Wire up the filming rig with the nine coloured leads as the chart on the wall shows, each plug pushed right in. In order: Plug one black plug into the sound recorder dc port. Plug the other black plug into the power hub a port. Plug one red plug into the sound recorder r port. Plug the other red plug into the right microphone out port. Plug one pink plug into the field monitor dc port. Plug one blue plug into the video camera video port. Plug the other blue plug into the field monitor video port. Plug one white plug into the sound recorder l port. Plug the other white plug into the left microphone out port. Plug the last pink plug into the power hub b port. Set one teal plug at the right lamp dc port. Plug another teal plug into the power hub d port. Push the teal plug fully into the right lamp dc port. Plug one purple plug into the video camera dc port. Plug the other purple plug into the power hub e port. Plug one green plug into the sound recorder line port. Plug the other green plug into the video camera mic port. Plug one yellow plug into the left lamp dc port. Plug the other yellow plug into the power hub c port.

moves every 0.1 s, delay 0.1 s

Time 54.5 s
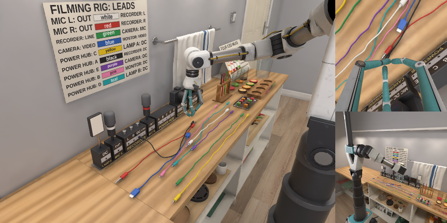C527 R528632504500600499407500536013t500493700i506504699m476493703e617542488

hold
hold
Rt500495499m510504498
Rm511504498
Rt500495500m511504498
Rm509504498
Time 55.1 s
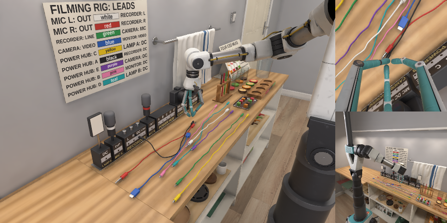C527 R528632505500600500407500536009t500489699i506504699m486497701e617542488

Rm507505498
Rm505505499
hold
hold
hold
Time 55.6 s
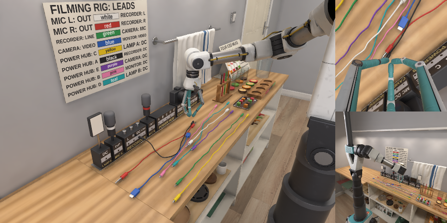C527 R528632505500600500407500536005t500487699i506504699m494503700e617542488

R501504498
R502510497
R503517496500499500500
R503520496
R502519497500499500500
R501516498
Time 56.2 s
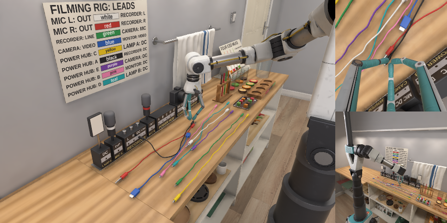C527 R529639504500600500407500536005t500487699i506504699m494503700e616545487

R500510499
R498506500
R494502501
R490500502t500499500
R489499503t500501500
